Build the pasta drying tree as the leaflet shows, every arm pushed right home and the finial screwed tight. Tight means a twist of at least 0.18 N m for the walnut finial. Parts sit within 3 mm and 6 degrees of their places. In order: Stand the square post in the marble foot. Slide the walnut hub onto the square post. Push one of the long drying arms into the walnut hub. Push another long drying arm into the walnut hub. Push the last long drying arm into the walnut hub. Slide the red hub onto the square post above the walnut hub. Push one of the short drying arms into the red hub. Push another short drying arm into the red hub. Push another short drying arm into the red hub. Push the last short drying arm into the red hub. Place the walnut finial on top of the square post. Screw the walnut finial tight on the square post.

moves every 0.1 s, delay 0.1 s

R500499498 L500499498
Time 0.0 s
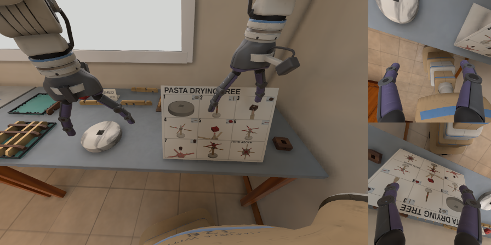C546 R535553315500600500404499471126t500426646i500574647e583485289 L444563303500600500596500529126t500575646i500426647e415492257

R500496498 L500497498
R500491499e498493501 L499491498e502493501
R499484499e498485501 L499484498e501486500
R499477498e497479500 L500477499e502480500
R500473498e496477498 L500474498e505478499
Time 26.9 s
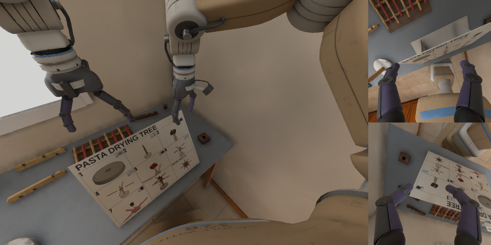C546 R502577332501600501443501418070t500456646i500543647e548496302 L443562306500600500596500529126t500575646i500426647e417492259

R545502537500518500500
R538514532500516500500
R529528524501512499500
R519543516501508499500
R512555510501506500500
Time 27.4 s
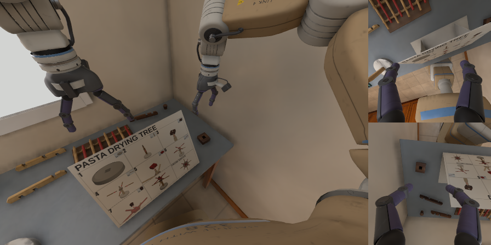C546 R522586349500600500423500436070t500456646i500543647e559502308 L443562306500600500596500529126t500575646i500426647e416492258

R509560507501504500500
R509562506501504500500e504545518
R508561506501504500500e502547515
R508560506501503501500e498546511
R507558505501503501500e498547508
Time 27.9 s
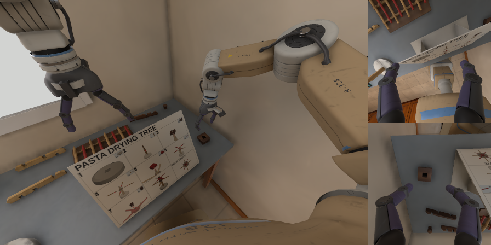C546 R527619354501600499418500443070t500456646i500543647e562523318 L443562306500600500596500529126t500575646i500426647e416492258

R506554505501503501500e495546506
R505542504501502500500
R503527502501501500500
R501512500
hold
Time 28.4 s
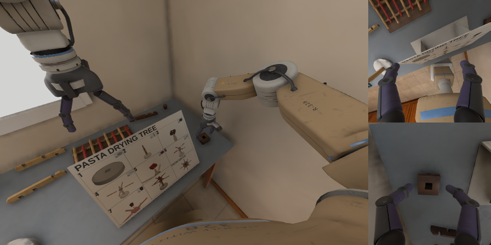C546 R531642356500600499416500446070t500456646i500543647e560543320 L443562306500600500596500529126t500575646i500426647e416492258

hold
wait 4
R500498497
hold
R500498498
hold
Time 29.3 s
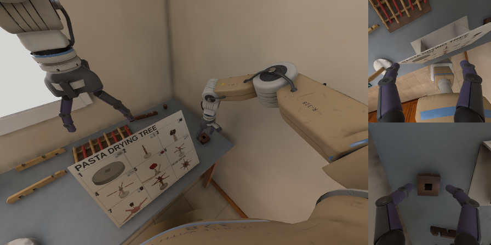C546 R530642356500600500416500446070t500456646i500543647e561543320 L443562306500600500596500529126t500575646i500426647e416492258

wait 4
R501502498500501500500
R502506498
R502511499
R502514499
R501513498
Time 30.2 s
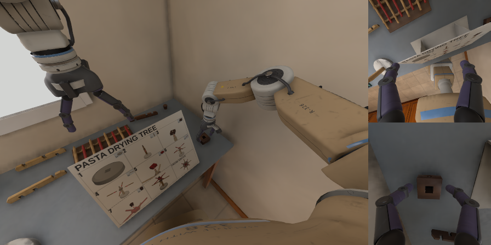C546 R531646357500600500415500447070t500456646i500543647e560546320 L443562306500600500596500529126t500575646i500426647e416492258

R500509498
hold
R500500498
hold
hold
Rt500505500i500495500
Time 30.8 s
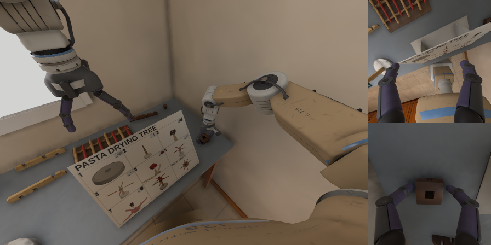C546 R531650356500600500415500447070t500456646i500543647e559549319 L443562306500600500596500529126t500575646i500426647e416492258

hold
Rt500505500i500495500
Rt500505500i500495500
Rt500505500i500495500
Rt500505500i500495500
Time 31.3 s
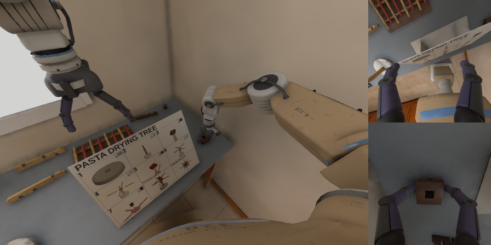C546 R531650356500600500415500447057t500463646i500537647e559549319 L443562306500600500596500529126t500575646i500426647e416492258

Rt500505500i500491499
Rt500519496i500471492
Rt500532489i500454481
Rt500536486i500450476
R500497498t500537485i500449475
R500490498
R500479498t500536486
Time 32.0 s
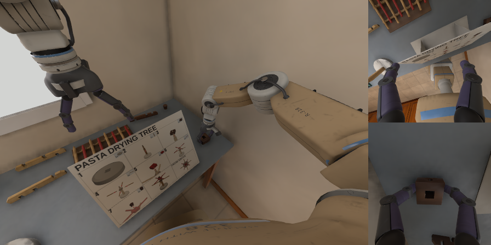C546 R531650356500600500415500447051t500467645i500534646e559549319 L443562306500600500596500529126t500575646i500426647e416492258

R499464496500498500500
R497452493500496500500
R494445488500493500500
R492441485500490500500
R491441483499488500500
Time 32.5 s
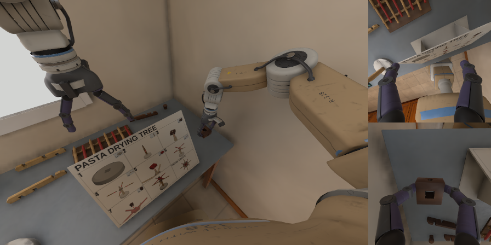C546 R529628353500600501420500441051t500467645i500534646e565535320 L443562306500600500596500529126t500575646i500426647e416492258

R490442482499488499500
R490441482499488499500e496460489
R490441481499487500500e493456485
R490441481499487500500e492457482
R490442481499487499500e489459480
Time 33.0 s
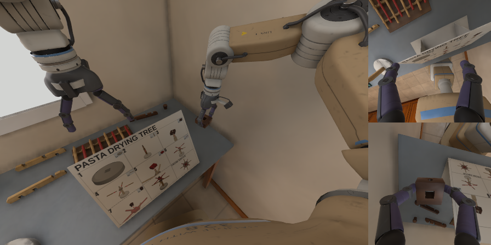C546 R524597345499600501435500424051t500467645i500534646e567514314 L443562306500600500596500529126t500575646i500426647e416492258

R489443481499487499500e487460477
R488447480499486500500e487466477
R484456473499481500500
R480470466499475499500
R476483460500470499500
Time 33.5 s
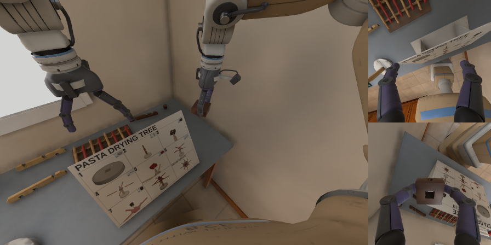C546 R517572334499600501460500408051t500467645i500534646e564495303 L443563306500600500596500529126t500575646i500426647e416492259

R474493459500469500500
R479498466499475500500
R487499477499483500500
R494499488499491500500
R498499495
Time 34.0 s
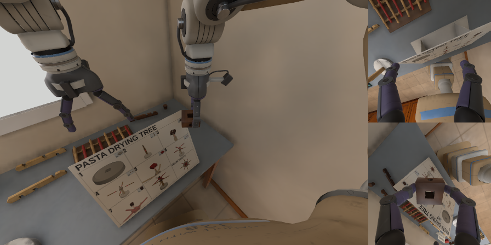C546 R507569318500600501502501400051t500467645i500534646e559490298 L443563306500600500596500529126t500575646i500426647e416492259

hold
hold
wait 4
B500502501
B499508507
B497517516
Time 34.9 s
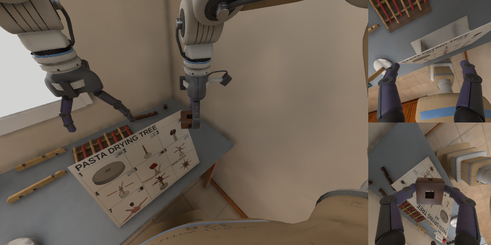C546 R507569318500600500503500400051t500467645i500534646e558490298 L443562306500600500596500529126t500575646i500426647e416492258

R497499497 B495526524
B493535533
B491542540
B490548546
B488555552
